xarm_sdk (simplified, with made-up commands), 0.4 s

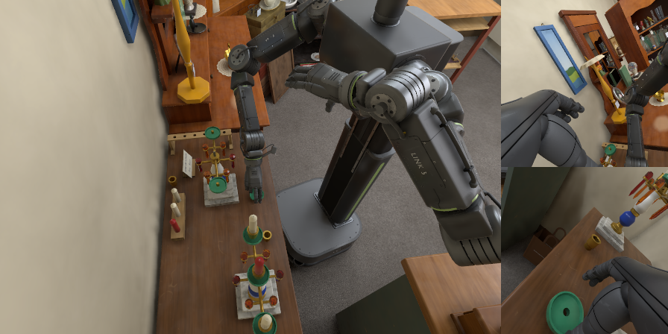R 393 25 45, 0 0 -100, 33 94 0, 81, tips 13 -8 104, 20 86 105, 5 86 105, -8 34 56, -18 33 49. L 317 124 562, -2 -48 -88, -45 79 -42, 81, tips 13 10 103, 18 -89 104, 3 -90 105, -11 -90 102, -24 -88 86. Base. Camera 619 512 951, -22 -54 -81, -93 38 0
right.set_servo_cartesian([393.2, 24.9, 45.4, -179.8, 0.0, 160.6])
right.set_gripper_position(850)
right.move_thumb(12.5, -7.6, 104.1)
right.move_index(20.4, 86.0, 105.4)
right.move_middle(4.9, 85.8, 105.4)
right.move_ring(-8.4, 33.6, 55.6)
right.move_little(-18.3, 33.4, 49.4)
left.set_servo_cartesian([316.7, 123.9, 561.9, -154.4, -13.5, -156.7])
left.set_gripper_position(850)
left.move_thumb(12.7, 10.4, 103.3)
left.move_index(17.7, -89.1, 104.2)
left.move_middle(3.4, -89.5, 105.2)
left.move_ring(-10.5, -90.1, 102.1)
left.move_little(-23.6, -87.9, 85.7)
base.move(0.0, 0.0, 0.0)

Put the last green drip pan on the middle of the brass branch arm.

right.set_servo_cartesian([391.8, 23.6, 26.1, -180.2, 0.1, 160.6])
right.set_gripper_position(741)
right.move_thumb(12.6, -0.6, 104.3)
right.move_index(19.4, 83.0, 105.4)
right.move_middle(4.9, 80.8, 105.4)
right.move_ring(-8.4, 33.6, 55.7)
right.move_little(-17.3, 32.4, 50.3)
left.set_servo_cartesian([316.9, 124.0, 561.9, -154.5, -13.5, -156.6])
base.move(0.0, 0.1, 0.0)
